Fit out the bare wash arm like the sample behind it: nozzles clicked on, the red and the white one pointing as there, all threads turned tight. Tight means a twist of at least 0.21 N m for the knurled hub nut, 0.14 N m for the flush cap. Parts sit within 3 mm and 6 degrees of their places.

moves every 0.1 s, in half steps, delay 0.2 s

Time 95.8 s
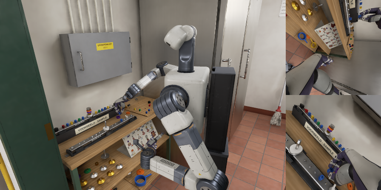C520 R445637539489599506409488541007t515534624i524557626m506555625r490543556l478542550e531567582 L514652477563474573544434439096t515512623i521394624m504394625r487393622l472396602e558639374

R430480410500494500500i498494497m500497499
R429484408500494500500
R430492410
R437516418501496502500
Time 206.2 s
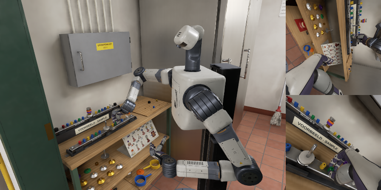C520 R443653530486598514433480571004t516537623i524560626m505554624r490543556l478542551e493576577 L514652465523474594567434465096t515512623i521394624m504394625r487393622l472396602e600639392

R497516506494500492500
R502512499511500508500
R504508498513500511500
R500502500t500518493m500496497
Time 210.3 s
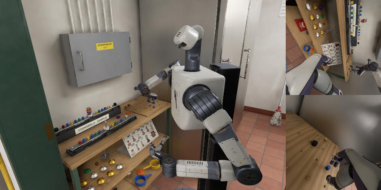C520 R515651607508599509570488571032t516523624i524571625m506571625r490540566l479539559e564569595 L514652465523475594566434466096t515512623i521394624m504394625r487393622l472396602e600639392

hold
hold
hold
R502516499t499503500i500495500m500496500
R502530499
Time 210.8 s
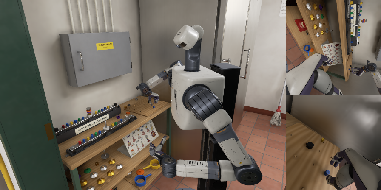C520 R516652609509599508572488569032t516523624i524571625m506571625r490540566l479539559e566569595 L514652465523474594566434465096t515512623i521394624m504394625r487393622l472396602e600639392

R502530499t499503501i500495500m500496501
R500522500t500503501i500495500m500496501
R500512500t500504500i500495500m500496500
Rt500506500i500495500m500494500
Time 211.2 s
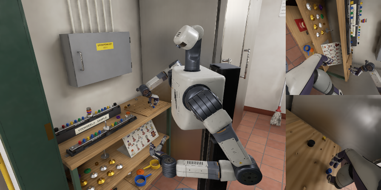C520 R516656609509599509571488569024t515526624i524565625m506566625r490540566l479539559e563568596 L514652465523474594566434466096t515512623i521394624m504394625r487393622l472396602e600639392

Rt500505500i500495500m500494500
R500500500t500505500i500495500m500495500
Rt500505500i500495500m500494500
Rt500501500i500499500m500494500
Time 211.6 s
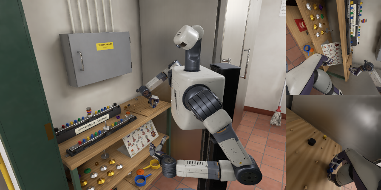C520 R516658609508599508571488569012t515532625i524559626m506559626r490540566l479539559e562568596 L514652465523474594566434465096t515512623i521394624m504394625r487393622l472396602e600639392

Rt500505499i499497499m500498499
Rt501511496i499495498m500497497r500500498l500501498
R500502500t501513496m500497497r500500497l501500497
Rt501511496i499495498m500496497l501500497
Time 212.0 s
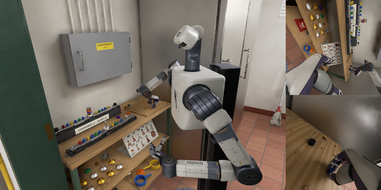C520 R516657609508599508571488569009t515533625i524557626m506557626r490540566l479539559e562568596 L514652465523474594566434465096t515512623i521394624m504394625r487393622l472396602e600639392

Rt501510497m500495498r500500497l501500497
Ri498494498r500500497
Rl500500498
R500494500t502511497r500500497l500500498
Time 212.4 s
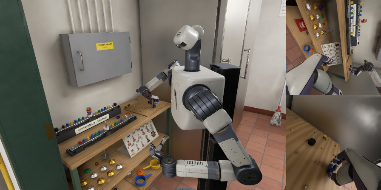C520 R516658609508599508571488569008t515534624i524557626m507558625r490540562l479539556e562568596 L514652465523474594566434465096t515512623i521394624m504394625r487393622l472396602e600639392

R500482500l500500498
R495472496500498500500t502512496m499494497r500501497l500501498
R489468488500494500500t501512496i499493497e512504496
R474470473500484500500l500501499e500506500
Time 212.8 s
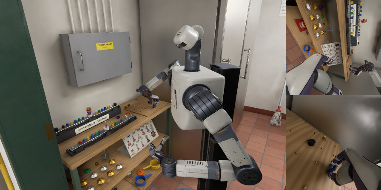C520 R516655609509599508571488569008t515534624i524558626m507558625r491540559l479539553e564568595 L514652465523474594566434465096t515512623i521394624m504394625r487393622l472396602e600639392

R455472453500472500500t501512496r499501499l500501499e481504503
R442476440500464500500t501513496e463502506
R437480436500460500500e452502507
R438486438500460500500t502513496r500502499l500501499e447502507
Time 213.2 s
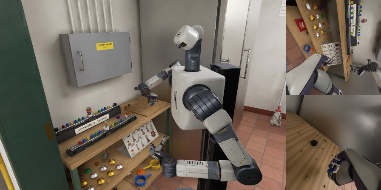C520 R510649602507599510561488579007t515534624i524557625m506557625r490541557l479541551e561569596 L514652465523474594566434465096t515512623i521394624m504394625r487393622l472396602e600639392

R440488437500460500500i498493498e444502505
R437488436500460500500t502514496e441504504
R439488435500460500500
R437488436500460500500
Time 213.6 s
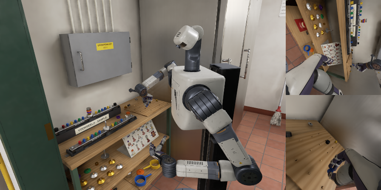C520 R497646588504599512536488593008t515535624i524557625m506557625r490543556l478542551e549569597 L514652465523474594566434465096t515512623i521394624m504394625r487393622l472396602e600639392

R437490436500460500500
R438492438500460500500
R440494437500460500500
R439496435498460501500
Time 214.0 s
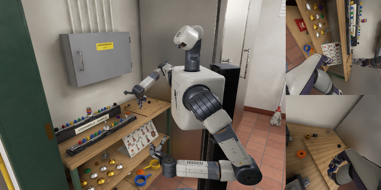C520 R484644575501599513508487599007t515535624i523558626m506557625r490543556l478542550e536571596 L514652465523474594566434465096t515512623i521394624m504394625r487393622l472396602e600640392

R437498436498460501500e434498485
R437500436500460500500
R438502438500460500500
R440506437500460500500
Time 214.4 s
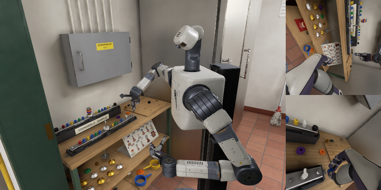C520 R471643562498599512479488597007t515535624i523558626m506557625r490543556l478542550e522571593 L514652465523474594566434465096t515512623i521394624m504394625r487393622l472396602e600639392

R438506438498460501500
R438506438500460500500
R437508436500460500500
R445510443500464500500i499491497
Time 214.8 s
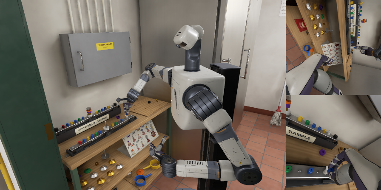C520 R458644549494599511453488587007t515535624i523558626m506557625r490543556l478542550e510572588 L514652465523474594566434466096t515512623i521394624m504394625r487393622l472396602e600639392

R456510455498472501500
R471508470498480501500
hold
R498500496
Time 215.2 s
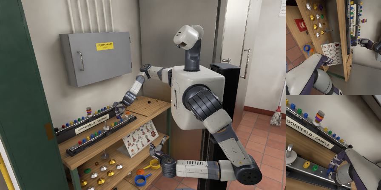C520 R447646538492599509434488574007t515535624i524557626m506557625r490543556l478542550e503573584 L514652465523474594566434465096t515512623i521394624m504394625r487393622l472396602e600639392

hold
hold
R501514502t501516494i497491496m500493497
R499526503t502519493i497489496m500492497
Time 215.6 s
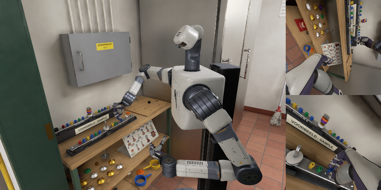C520 R447646537492599509432488572007t515535624i524557626m506557625r490543556l478542550e502573584 L514652465523474594566434465096t515512623i521394624m504394625r487393622l472396602e600639392

R498526501t502520493
R500520500499500498500m499492496
R501514502495500494500m499491496
R499514503490500489500
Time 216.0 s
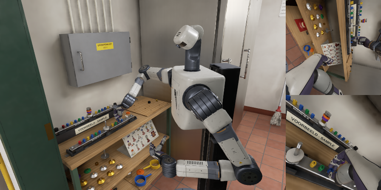C520 R446651537492599509432488572007t514535624i524557626m506557625r490543556l478542550e502574583 L514652465523474594566434466096t515512623i521394624m504394625r487393622l472396602e600639392

R498514505486500487500
R498516505487500489500
R504516503503500501500e494500497
R510518497519500515500e476512483
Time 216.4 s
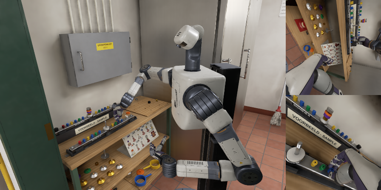C520 R446652537499600501432498573006t514536624i524557626m505557625r490543556l478542550e504573585 L514652465523474594567434465096t515512623i521394624m504394625r487393622l472396602e600639392

R511518492527500522500e465522476
R511518494525500521500e466524473
R504518500506500503500
R499516507485500485500
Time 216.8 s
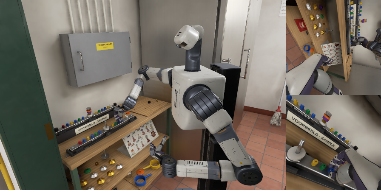C520 R447652536485598516433478571006t514536624i524557626m505557625r490543556l478542550e498576581 L514652465523474594567434465096t515512623i521394624m504394625r487393622l472396602e600639392

R495516512475500475500
R495516512476500476500t503518493i497488495m500492497
R501514506494500492500
R506512499511500508500
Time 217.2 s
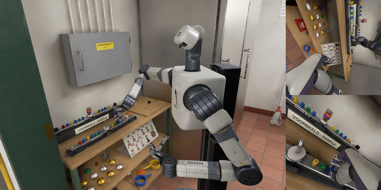C520 R446653537496600504431495573006t514536624i524557625m505556625r490543556l478542550e502574584 L514652465523474594567434465096t515512623i521394624m504394625r487393622l472396602e600639392

R506508499512500510500
R504504500
R504500503
R501496502
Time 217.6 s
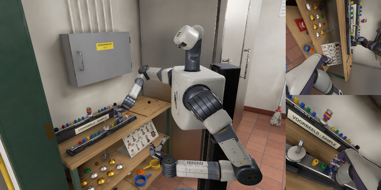C520 R446653536491599509432488572006t514536624i524558626m505557625r490543556l478542550e501575583 L514652465523474594566434465096t515512623i521394624m504394625r487393622l472396602e600639392

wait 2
R500500500t502514496i498490497m500494497
Rt501505499i499497499m500498499
Rt500499500i500501500m500501500
R500496500t500497500i500503500m500503500
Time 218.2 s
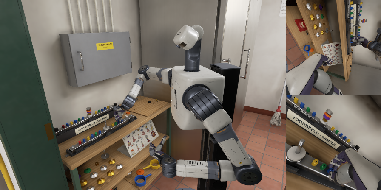C520 R447652537492599509432488572008t514535624i524558626m505557626r490543556l478542550e501574583 L514652465523474594566434465096t515512623i521394624m504394625r487393622l472396602e600639392

R500480500t500495500i500505500m500505500
R502464504500502500500t500487499i500512499m500514499r500498504l500498504
R512468519500506500500t501490500m501511500r500499503l500499503
R528482540500510500500t501494500i500506500r500498507l501498506
R548490565500516500500m501501500r500499504l501499503
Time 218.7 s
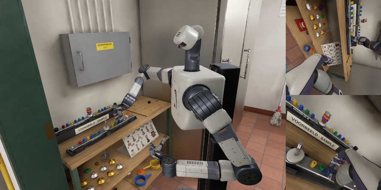C520 R447648537492599509433488573026t514526624i524567625m505567625r490542558l478541552e503572584 L514652465523474594566434465096t515512623i521394624m504394625r487393622l472396602e600639392

R561490586500520500500r500500504l500500502
R567488594500522500500r500500502l500500502
R569490593500524500500r500500502
R566492592502524499500r500500502
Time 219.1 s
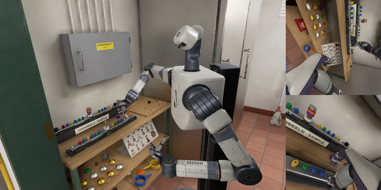C520 R457645552493599510442488580032t515523624i524571626m506571625r490541563l478540556e521571593 L514652465523474594566434465096t515512623i521394624m504394625r487393622l472396602e600639392

R567494594502524499500r500500502l500500502
R567494594500522500500r500499501
R567496594500522500500l501500501e617498500
R566498592500524500500
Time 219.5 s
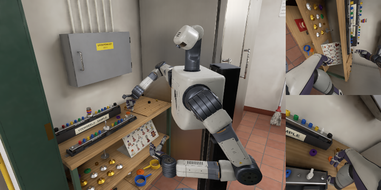C520 R471643571495599511456488589032t515523624i524571626m506571625r490541566l478539559e545570597 L514652465523474594566434465096t515512623i521394624m504394625r487393622l472396602e600639392

R567500594500524500500
R568502595502524499500
R568504595502524499500e588498479
R566506592500522500500
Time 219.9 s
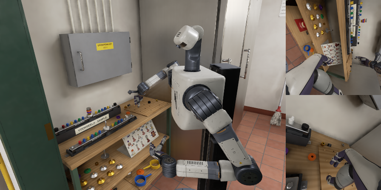C520 R485643591497599511471488595032t515523624i524571626m506571625r490540566l479539559e566569595 L514652465523474594566434465096t515512623i521394624m504394625r487393622l472396602e600639392

R567508594500522500500
R568510595500524500500e557494475
R567512594500524500500e546500480
R566512592503524501500e539498484
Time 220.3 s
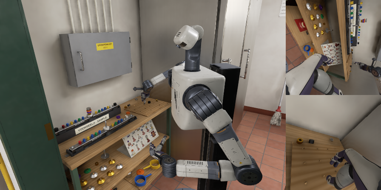C520 R499644610499599512487488598032t515523624i524571626m506571625r490540566l479539559e581568590 L514652465523474594566434465096t515512623i521394624m504394625r487393622l472396602e600639392

R566514592503522501500e529498487
R566516592500522500500e521500489
R563518591500522500500e513502495
R556516581502520499500e504506495
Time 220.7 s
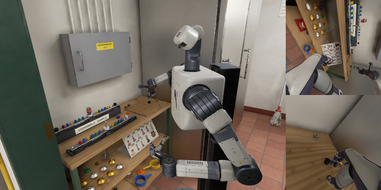C520 R514648632501599512506488599032t515523624i524571626m506571625r490540566l479539559e587568587 L514652465523474594566434465096t515512623i521394624m504394625r487393622l472396602e600639392

R546514566502518499500
R536512551500514500500
R526508536500510500500
R515504519
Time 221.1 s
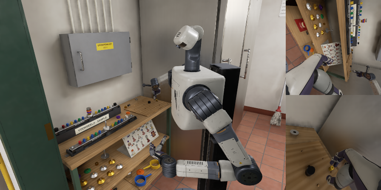C520 R523650645502599512518488598032t515523624i524571626m506571625r490540566l479539559e588569587 L514652465523474594566434466096t515512623i521394624m504394625r487393622l472396602e600640392

hold
hold
hold
R503518501t500504500i500494500m500495500
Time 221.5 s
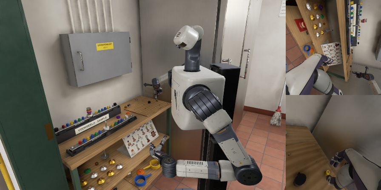C520 R526651649503599512521488597032t515523624i524571626m506571625r490540566l479539559e587568587 L514652465523474594566434465096t515512623i521394624m504394625r487393622l472396602e600640392

R504534503e493512504 Le500498500
R503534501t500504500i500494500m500495500
R500522500t500503500i500494500m500495500
R500512500t500503500i500494500m500495500
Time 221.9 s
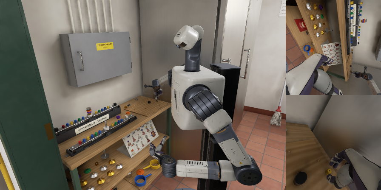C520 R527656649503599512521488597023t515527624i524565626m506566625r490540566l479539559e586570588 L514652465523475594566434466096t515512623i521394624m504394625r487393622l472396602e600639392

Rt500503500i500494500m500495500
Rt500504500i500493499m500495500
Rt500504500i500493499m500495500
Rt500504500i500494500m500495500
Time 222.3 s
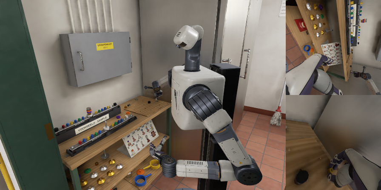C520 R527658649503599512521488597013t515530624i524557626m506560625r490540566l479539559e585570588 L514652465523474594566434465096t515512623i521394624m504394625r487393622l472396602e600639392

Rt500499500i499500500m500495500
Rt500502499i499498499m500499499
Rt500508498i499496498m500498498l500500499
Rt501514497i499493498m500497498r500500497l500500497
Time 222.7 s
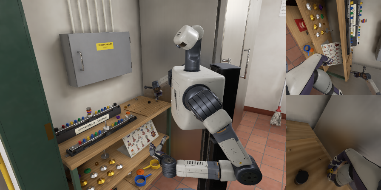C520 R527658649503599512521488597010t515530625i524555626m506555626r490540566l479539559e585570588 L514652465523474594566434465096t515512623i521394624m504394625r487393622l472396602e600639392

Rt501512497i499494498
Rm499495498r500500497l501500497
Rr500500497l501501498
Ri498494498l501501498
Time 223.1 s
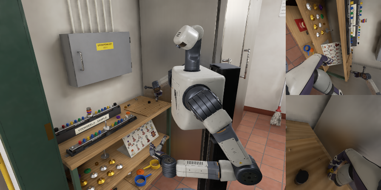C520 R527658649503599512521488597008t515532624i525555626m506556625r490540563l479539556e585570588 L514652465523474594566434465096t515512623i521394624m504394625r487393622l472396602e600639392

R500494500r500500497l500500498
R500482500
R497472495500498500500r500501497l500500498
R494468488500496500500
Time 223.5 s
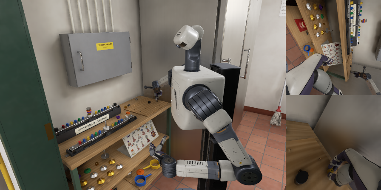C520 R527656649503599512521488597008t515532624i524555626m506556625r491540560l479540554e586570588 L514652465523474594566434465096t515512623i521394624m504394625r487393622l472396602e600639392

R479468468500492500500e514496493
R459470443500486500500r499501498l500501499e512496496
R443474421500478500500e504496498
R438480411500474500500e497496504
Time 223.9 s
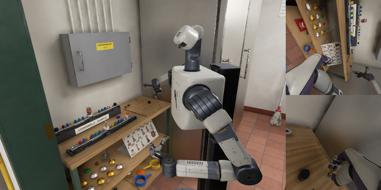C520 R522650643502599512515488598008t515532624i524555626m506556625r490541557l479540552e588568587 L514652465523474594566434465096t515512623i521394624m504394625r487393622l472396602e600639392

R435484405500474500500i498493497r500502499l500501499e489500508
R433486406500474500500e478498509
R433488406498474501500e473502514
R433488406498474501500t501512497e465504516
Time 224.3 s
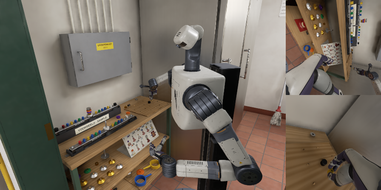C520 R509646624500599513497487599008t515532624i524555626m506556625r490543556l478542551e586568588 L514652465523474594566434465096t515512623i521394624m504394625r487393622l472396602e600639392

R432490405500474500500e457504520
R433490406500474500500e446504522
R435492405499474498500t502513496i499492497e440504523
R435494405497474499500e430508521
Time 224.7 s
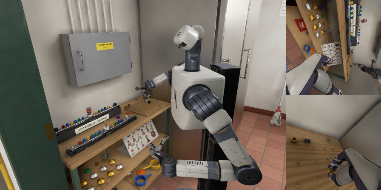C520 R495644604497599513478487597008t514532624i524555625m506556625r490543556l478542551e578568592 L514652465523474594566434465096t515512623i521394624m504394625r487393622l472396602e600639392

R433498406498474501500
R433500406500474500500
R433500406500474500500
R432502405498474501500i497494498m500494497
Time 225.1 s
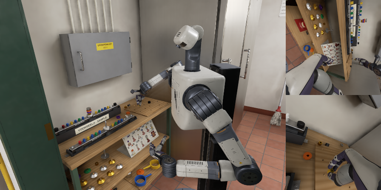C520 R482643585495599512461488591007t515533624i525554625m506556625r490543556l478542551e561569596 L514652465523474594566434465096t515512623i521394624m504394625r487393622l472396602e600639392

R433504406498474501500
R436504407500474500500i498493497
R438504411500476500500i498492497
R442506420500478500500
